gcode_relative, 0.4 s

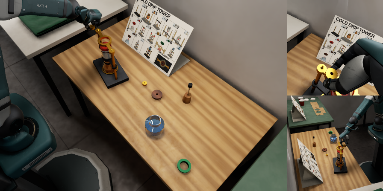R 575 240 301, 2 35 -94, 100 -5 0, 10, tips 15 28 124, 15 62 126, 7 44 64. Base. Camera 155 -549 966, 39 41 -82, 72 -69 0

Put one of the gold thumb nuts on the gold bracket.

G91 G1 X37.3 Y20.8 Z-14.0 A0.1 B0.0 C0.6 S0.0
